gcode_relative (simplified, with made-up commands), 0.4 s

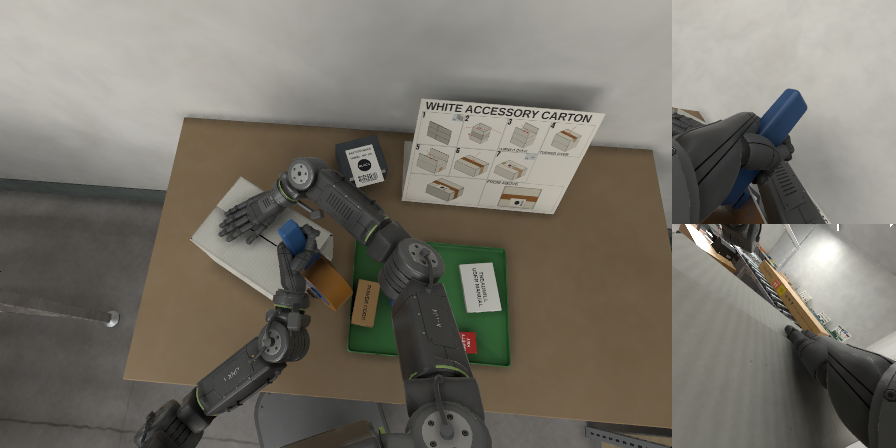R 555 -33 156, 1 27 -96, -18 95 26, 28, tips 47 87 63, 22 122 79, 3 132 82, -15 123 81, -33 105 70. L 433 -151 376, 44 -89 12, -89 -45 -7, 0, tips 27 -57 87, 17 -38 94, 4 -24 70, -7 -21 71, -18 -27 72. Base. Camera 211 -116 1066, 31 -9 -95, -30 -95 0

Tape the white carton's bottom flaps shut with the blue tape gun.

T1 G91 G1 X0.0 Y0.0 Z0.0 A0.0 B0.0 C0.0 S11.9
T1 M100 (thumb) -3.4 1.7 -0.9
T1 M100 (index) 0.8 -2.3 2.0
T1 M100 (middle) 0.0 -3.6 3.1
T1 M100 (ring) 0.0 -0.8 1.6
T1 M100 (little) -0.6 -1.0 1.0
T2 G91 G1 X0.4 Y-0.4 Z0.0
